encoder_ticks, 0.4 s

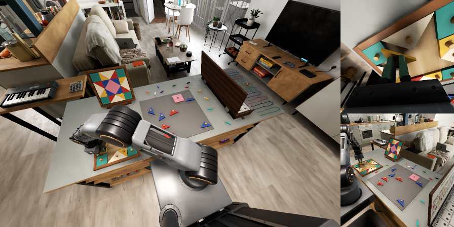R joints -56 51 81 0 48 -16, 361 449 63, 0 0 -100, 95 -31 0, 12. Torso joints 518. Base. Camera 9 142 736, 55 -20 -81, -34 -94 0
1409,2631,2967,2050,2593,1866,12,518,0,0,2048

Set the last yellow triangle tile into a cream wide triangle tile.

1408,2654,2962,2052,2573,1867,0,518,0,0,2048
